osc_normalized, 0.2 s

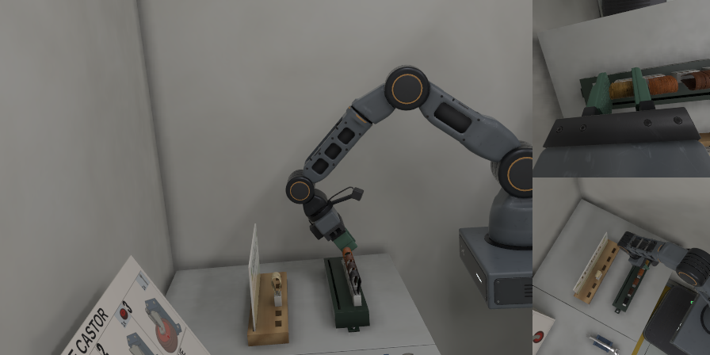R 457 -46 100, -54 -5 -84, -9 100 0, 30. Camera 451 1373 602, 13 -97 -22, -99 -11 -10

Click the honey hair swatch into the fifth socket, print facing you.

[0.001, 0.001, 0.003, -0.001, -0.005, 0.000, 0.04]
